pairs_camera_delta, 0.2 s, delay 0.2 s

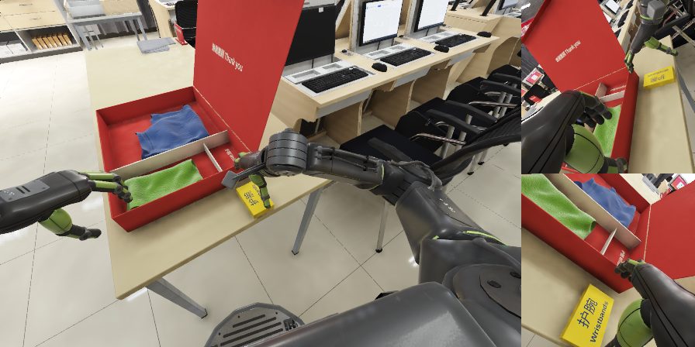R -23 34 544, 0 66 75, -52 -64 56, 96, tips 15 -28 114, 21 122 112, 4 123 113, -13 124 110, -29 120 90. L -278 74 368, 11 48 87, -46 80 -38, 59, tips 15 -10 125, 21 -84 126, 4 -84 125, -12 -85 121, -27 -87 109. Base. Head -16 49. Camera 522, 0 -66 -75

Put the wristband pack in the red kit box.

R: position x=-1 y=+13 z=+22 rotation rx=+0.0 ry=+0.3 rz=+0.4 thumb thumb_x=+0 thumb_y=+0 thumb_z=+1 index index_x=+0 index_y=+0 index_z=+1 middle middle_x=+0 middle_y=-1 middle_z=+1 ring ring_x=+0 ring_y=-3 ring_z=+2 little little_x=+1 little_y=-2 little_z=+2 | L: position x=+0 y=+0 z=+0 grip=+1 thumb thumb_x=+0 thumb_y=+0 thumb_z=+0 index index_x=+0 index_y=+0 index_z=+0 middle middle_x=+0 middle_y=+0 middle_z=+0 ring ring_x=+0 ring_y=-1 ring_z=+0 little little_x=+0 little_y=-1 little_z=+0 | base forward=+0 left=+0 turn_left=+0.0
